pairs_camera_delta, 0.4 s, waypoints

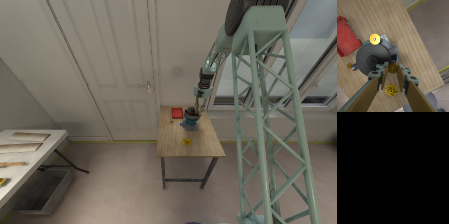R 272 -7 1006, 0 79 61, 78 38 -49, 27. Base. Camera 830, 0 -79 -61

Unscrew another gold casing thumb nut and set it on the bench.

position x=+0 y=-1 z=+1 rotation rx=+0.0 ry=-30.6 rz=-23.8 grip=-9 | base forward=+0 left=+0 turn_left=+0.0
